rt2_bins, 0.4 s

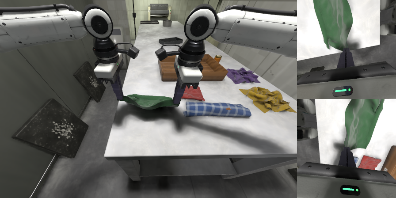R 442 -117 134, 4 0 -100, 100 -2 4, 2. L 467 124 134, 5 0 -100, -100 7 -5, 2. Base. Head 0 45. Camera 151 0 429, 71 0 -71, 0 -100 0

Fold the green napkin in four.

0 129 124 160 128 122 133 255 118 125 160 127 123 141 255 128 128 128 128 128
